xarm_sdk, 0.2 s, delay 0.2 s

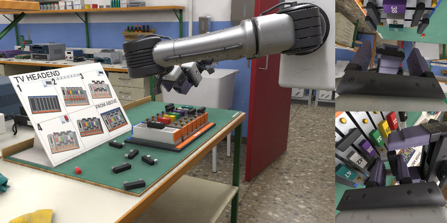R 488 -61 180, 20 74 -64, 16 62 77, 25. L 493 -42 184, -16 -62 -77, 97 -25 0, 75. Base. Camera -74 1098 417, 46 -85 -25, -88 -47 -1
right.set_servo_cartesian([488.5, -61.1, 179.9, 129.8, 0.1, 165.1])
right.set_gripper_position(227)
left.set_servo_cartesian([492.6, -41.8, 183.5, -179.8, 40.0, 75.7])
left.set_gripper_position(675)
base.move(0.0, 0.0, 0.0)

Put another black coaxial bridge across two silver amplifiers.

right.set_servo_cartesian([488.5, -61.1, 180.0, 129.8, 0.2, 165.1])
right.set_gripper_position(136)
left.set_servo_cartesian([493.1, -41.5, 184.1, -179.8, 40.0, 75.7])
left.set_gripper_position(395)
base.move(0.0, -0.1, 0.0)
